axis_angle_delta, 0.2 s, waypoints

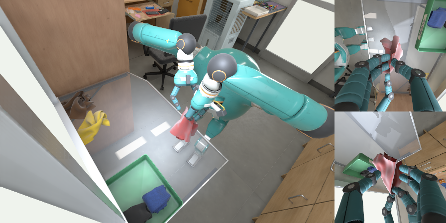R 422 20 1086, 26 46 -85, -79 61 9, 40, tips 0 -29 146, 12 28 147, -12 28 147. L 458 81 1110, -1 -10 -99, 100 -8 0, 0, tips 0 8 146, 12 -8 146, -12 -7 147. Base. Camera 814 228 1574, -50 -38 -78, -71 69 12

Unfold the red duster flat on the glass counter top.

right position: -0.5 -0.9 1.6; gripper: 4.0; thumb: 0.0 -0.1 0.0; index: 0.0 0.0 0.0; middle: 0.0 0.0 0.0
left position: 0.0 0.0 0.0; thumb: 0.0 -2.6 -1.5; index: 0.0 1.7 -0.8; middle: 0.0 1.9 -1.0
base: 0.0 0.0 0.0
